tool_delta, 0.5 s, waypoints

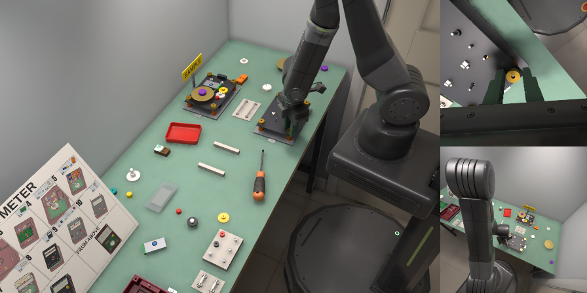R 179 895 895, 0 100 0, 39 0 -92, 26. Base. Camera 947, -4 73 68, 100 5 0

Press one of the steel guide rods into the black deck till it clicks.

R497482475500500499500 B500500500
